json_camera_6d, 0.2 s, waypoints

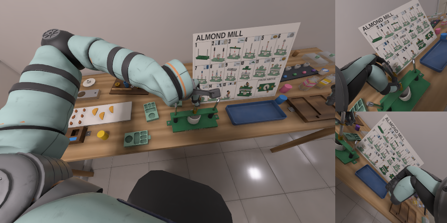R 399 -22 269, 6 56 82, -11 -82 57, 0, tips 18 37 68, 14 41 104, 5 37 62. L 110 -43 398, 44 54 72, -16 83 -53, 9, tips 16 -23 91, 16 -53 92, 6 -38 53. Base. Head 17 46. Camera 469, -6 -55 -84
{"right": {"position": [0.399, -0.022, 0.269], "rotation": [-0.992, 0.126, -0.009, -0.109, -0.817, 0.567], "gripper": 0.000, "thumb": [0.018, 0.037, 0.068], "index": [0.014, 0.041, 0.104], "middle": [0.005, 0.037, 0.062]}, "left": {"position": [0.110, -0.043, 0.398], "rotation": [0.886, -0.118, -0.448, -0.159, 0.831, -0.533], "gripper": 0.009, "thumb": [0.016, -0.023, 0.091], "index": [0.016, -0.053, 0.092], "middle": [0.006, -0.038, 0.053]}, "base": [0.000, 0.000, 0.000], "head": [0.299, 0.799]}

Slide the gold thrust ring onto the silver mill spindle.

{"right": {"position": [0.399, -0.022, 0.270], "rotation": [-0.992, 0.126, -0.009, -0.109, -0.817, 0.567], "gripper": 0.000, "thumb": [0.019, 0.038, 0.068], "index": [0.014, 0.041, 0.104], "middle": [0.005, 0.037, 0.062]}, "left": {"position": [0.112, -0.025, 0.424], "rotation": [0.886, -0.118, -0.448, -0.159, 0.831, -0.532], "gripper": 0.000, "thumb": [0.017, -0.042, 0.081], "index": [0.018, -0.035, 0.081], "middle": [0.006, -0.038, 0.053]}, "base": [0.000, 0.000, 0.000], "head": [0.299, 0.799]}
